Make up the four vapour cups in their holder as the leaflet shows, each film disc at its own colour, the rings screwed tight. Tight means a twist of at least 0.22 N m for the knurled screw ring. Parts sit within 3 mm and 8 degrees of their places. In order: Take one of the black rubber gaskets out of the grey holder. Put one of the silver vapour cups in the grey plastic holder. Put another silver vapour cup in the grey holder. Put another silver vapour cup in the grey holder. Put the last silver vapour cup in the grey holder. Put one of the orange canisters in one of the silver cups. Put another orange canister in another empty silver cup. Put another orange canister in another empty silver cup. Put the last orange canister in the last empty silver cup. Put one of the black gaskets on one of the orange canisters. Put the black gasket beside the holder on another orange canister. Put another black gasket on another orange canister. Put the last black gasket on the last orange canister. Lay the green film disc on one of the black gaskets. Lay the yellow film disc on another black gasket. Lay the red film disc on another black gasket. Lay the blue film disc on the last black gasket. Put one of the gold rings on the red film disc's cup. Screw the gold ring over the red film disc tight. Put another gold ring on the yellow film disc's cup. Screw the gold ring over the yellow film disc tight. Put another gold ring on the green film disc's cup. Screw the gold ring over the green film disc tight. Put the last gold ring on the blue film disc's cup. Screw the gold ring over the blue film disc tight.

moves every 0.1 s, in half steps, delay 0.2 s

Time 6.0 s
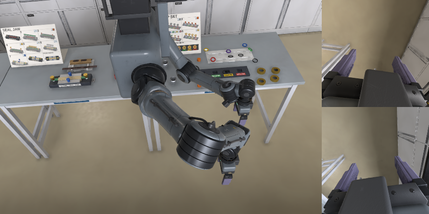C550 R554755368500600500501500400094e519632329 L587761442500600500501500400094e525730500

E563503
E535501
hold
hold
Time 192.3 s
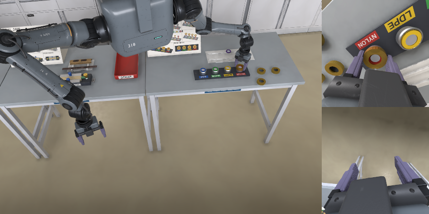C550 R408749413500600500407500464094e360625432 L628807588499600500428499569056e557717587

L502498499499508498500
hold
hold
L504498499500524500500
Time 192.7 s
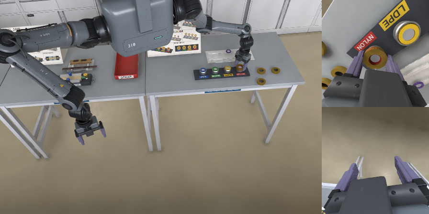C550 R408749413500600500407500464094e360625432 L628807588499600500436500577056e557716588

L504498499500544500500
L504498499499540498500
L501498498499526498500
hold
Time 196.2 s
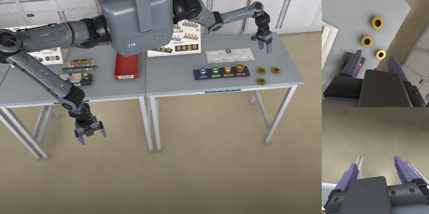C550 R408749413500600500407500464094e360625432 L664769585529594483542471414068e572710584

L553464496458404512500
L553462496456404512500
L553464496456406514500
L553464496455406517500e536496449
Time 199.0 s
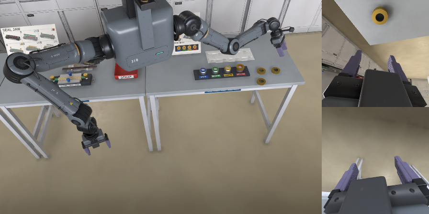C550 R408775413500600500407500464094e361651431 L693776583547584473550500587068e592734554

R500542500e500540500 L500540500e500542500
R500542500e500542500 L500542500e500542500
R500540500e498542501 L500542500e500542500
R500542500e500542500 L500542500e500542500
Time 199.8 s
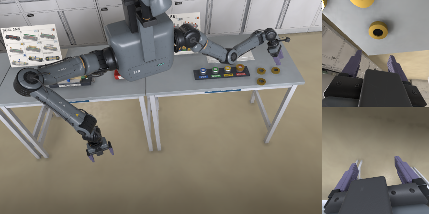C550 R408794413500600500407500464094e361670431 L693795583547584473550500587068e592752554

R500538500e499540502 L500538500e501542498
R500528500e496534507 L500528500e503540497
R500520500e497524505 L500518500e501526498
L500508500e500510500
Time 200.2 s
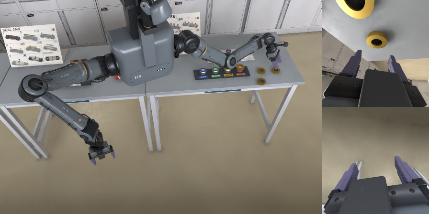C550 R408802413500600500407500464094e361679431 L693804583547584473550500587068e592762554

hold
hold
L502514499508500512500
L501526498516500527500e509484518
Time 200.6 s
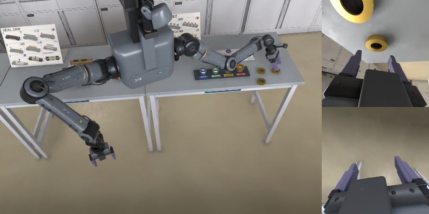C550 R408805413500600500407500464094e360682432 L693806583547584473550500587068e593765554

L498534501523500537500
L494542502527500544500
L491534505524500541500
L491520507519500532500
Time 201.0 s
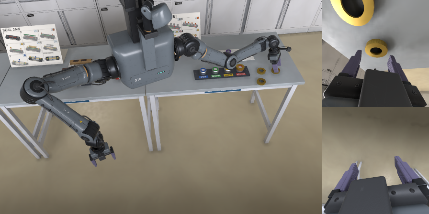C550 R408805413500600500407500464094e360682432 L693811583531593481550500587068e594761558

L493508506511500518500
hold
hold
hold
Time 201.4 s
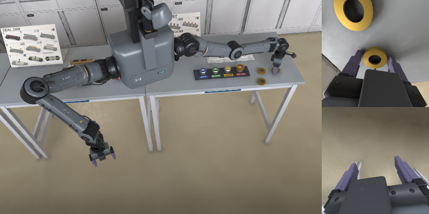C550 R409805413500600500407500464094e360682432 L691816584508600495550501587068e602747562

hold
hold
L499500498
L501500498
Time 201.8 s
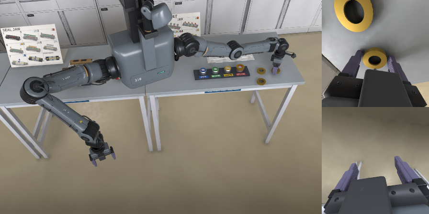C550 R408805413500600500407500464094e360682432 L691816584508600495550501587068e602747562

hold
hold
hold
hold
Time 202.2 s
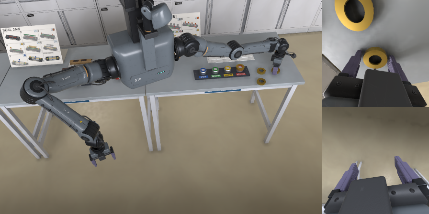C550 R408805413500600500407500464094e360682432 L691816584508600495550501587068e602747562

L500500500500500500483
L500500500
hold
hold
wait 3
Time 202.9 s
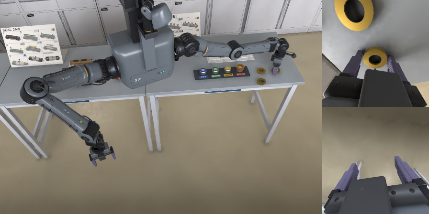C550 R408805413500600500407500464094e360682432 L691816584508600495550501587057e602747562

hold
L500500500500500500492
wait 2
R500498500 L500498500
R500490500e500490500 L500490500e500490500
R500480500e500478500 L500478500e500478500
R500470500e501468498 L502466499e500466500
R500460500e500460500 L500458500e498462501
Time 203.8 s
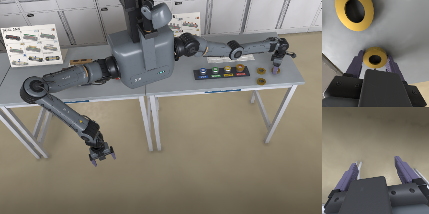C550 R408804413500600500407500464094e360681432 L691815584507600495550501587057e602746562

R500450500e499454504 L500450500e498462501
R501450502e497454505 L500450500e498464499
R501456502e499458502 L500456500e499462498
R500460500e500460500 L500460500e500460500
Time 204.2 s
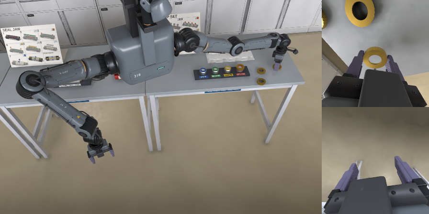C550 R408795412500600500407500464094e360672433 L691806584508600495550500587057e602738562

R499460498e500460500 L500460500e500460500
R500460500e500460500 L500458500e500460500
R500462500e500460500 L500460500e500460500
R500460500e500460500 L501460502e500460500
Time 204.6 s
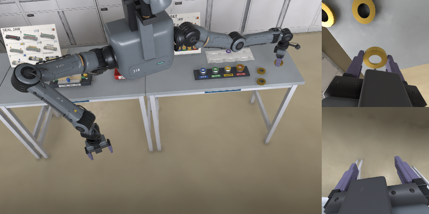C550 R408785413500600500407500464094e360663433 L691797584508600495550501587057e602730562

R500462500e500462500 L500460500e500460500
R500460500e500460500 L500458500e500460500
R500460500e500460500 L500458500e500460500
R500460500e500460500 L500460500e500458500
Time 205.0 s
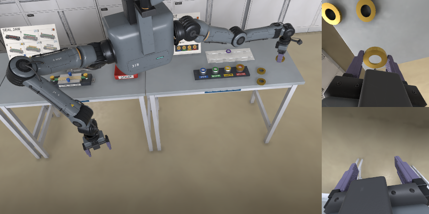C550 R408777413500600500407500464094e360654433 L691788584508600495550501587057e602721562

R500462500e501460498 L500462500e500458500
R500458500e500458500 L500456500e500458500
R500458500e500458500 L500456500e500458500
R500458500e500458500 L500458500e500456500
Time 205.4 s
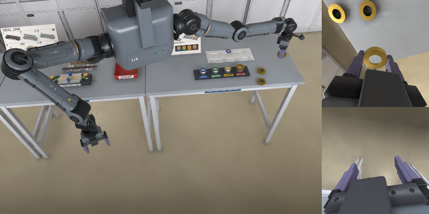C550 R408768413500600500407500464094e360645433 L691779584508600495550501587057e601712562

R500460500e501458498 L502460499e500456500
R502466499e503462495 L502464499e502456499
R501476502e504470493 L500474500e502460501
R500486500e503482495 L501486502e501476502
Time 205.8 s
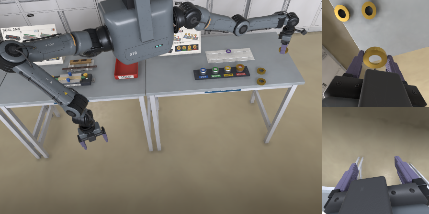C550 R408758412500600500407500464094e360636433 L691770584508600495550501587057e602702562

L501494502e500494500
Le500502500
hold
hold
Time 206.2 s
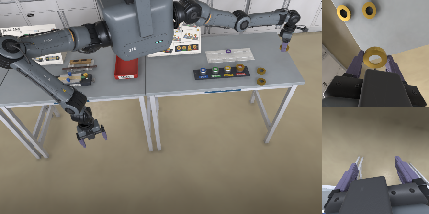C550 R408755413500600500407500464094e361632432 L691766584508600495550501587057e602697562

hold
L480506501500488500500
L455514502501478502500
L424530504501470502500e430616465
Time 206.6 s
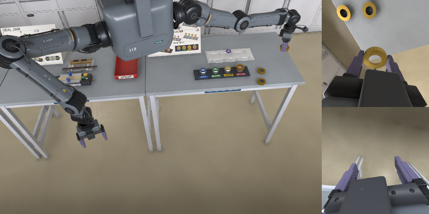C550 R408755412500600500407500464094e360632432 L691766584508600495549500587057e602697562

L408530505501462502500e416618457
L397534503501458502500e410602460
L398534505501458502500e409582471
L398534505501458502500e409568479
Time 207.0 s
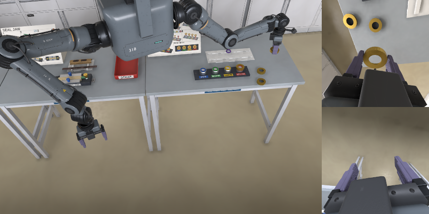C550 R408755412500600500407500464094e361632432 L674771585508600497526500597057e588720555

L396534506501458502500
L395536504501458502500
L396536508501458502500
L398536507501458502500
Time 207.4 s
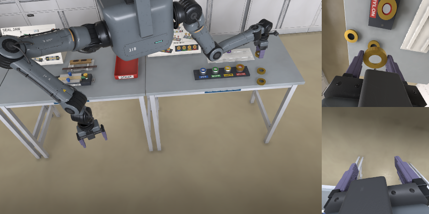C550 R408755412500600500407500464094e361632432 L651779585508600500494501600057e567736549

L398536507501458502500e411526500
L398538505500458500500e410520498
R501500502 L398540505500458500500e415514492
L406542505500458500500e426508487
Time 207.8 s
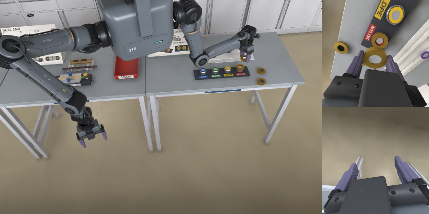C550 R408755412500600500407500464094e361632432 L629787586508600503463500593057e547744547

L419542506500460500500e441506481
L441540504502466499500e466504480
L466534503502472499500
L488518501500484500500
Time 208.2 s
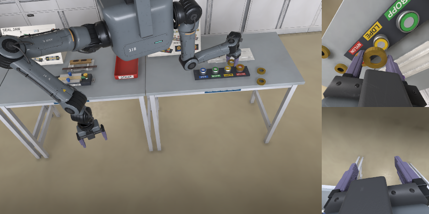C550 R408755413500600500407500464094e360632432 L609796587507600505436501577057e531746543

L496506501
hold
hold
L502516499
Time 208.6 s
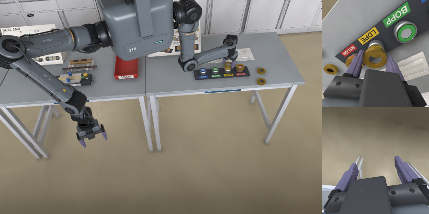C550 R408755413500600500407500464094e360632432 L606800587507600506429501570057e530746540

L500532500
L499530498
L499520498
L500510500
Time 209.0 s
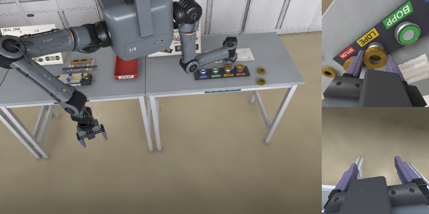C550 R408755413500600500407500464094e360632432 L606804587507600505429501571057e532747537

L501504502
hold
hold
L500500500
hold
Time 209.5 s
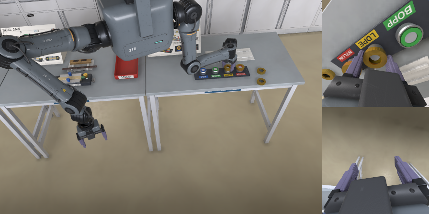C550 R408755413500600500407500464094e360632432 L606806587507600506429501571057e533746534

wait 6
L500500500500500500514
L500500500500500500510
hold
hold
hold
hold
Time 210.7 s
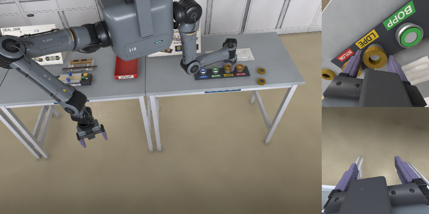C550 R408755413500600500407500464094e360632432 L606806587507600506429501571071e533746534

L500500500499500502500
L500500500494500508500
L501498502489500513500
L501498502492500510500
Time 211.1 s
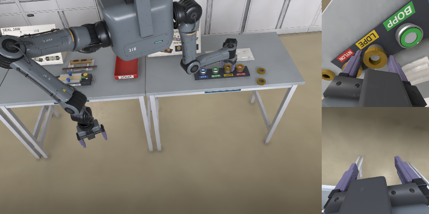C550 R408755413500600500407500464094e360632432 L606806587505600505429500571067e533746535

hold
hold
L499500498
L500500500500500500478
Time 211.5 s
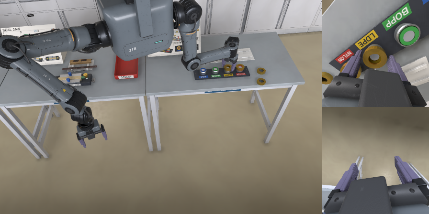C550 R408755413500600500407500464094e360632432 L606806587500600501429499571067e535746541

hold
hold
hold
hold
